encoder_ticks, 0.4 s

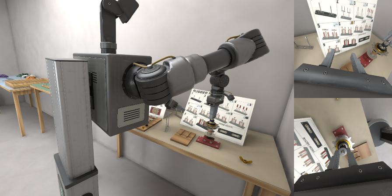R joints 114 24 -125 91 -65 21 65, 576 -242 180, 0 0 -100, -100 1 0, 24. L joints 41 13 -50 115 -39 -72 -105, 574 -23 161, 76 -42 -49, -48 -88 0, 50. Torso joints 774. Base. Camera -235 -571 488, 64 72 -27, 76 -65 5
3347,2324,629,3082,1304,2293,2792,24,2518,2196,1484,3354,1601,1234,851,50,774,0,0,2048

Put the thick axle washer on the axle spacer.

3345,2324,628,3081,1306,2291,2792,36,2518,2196,1484,3353,1601,1235,851,50,774,0,0,2048
